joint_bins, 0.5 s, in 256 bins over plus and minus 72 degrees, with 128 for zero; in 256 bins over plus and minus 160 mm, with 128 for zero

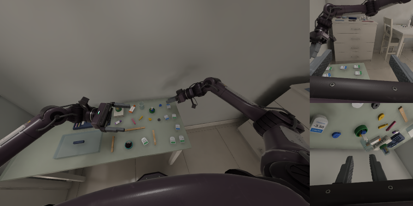R joints 50 52 -56 77 -56 22 63, 585 -180 127, 24 76 -60, -76 53 38, 30. L joints 35 65 -47 110 -42 54 -139, 398 83 272, -19 -98 -7, -98 19 -2, 110. Torso joints 710. Base. Head -9 50. Camera 132 -12 667, 64 -10 -77, -15 -99 0

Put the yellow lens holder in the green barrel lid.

125 112 115 165 134 49 159 70 128 128 128 128 128 128 128 255 128 128 128 128 128 128
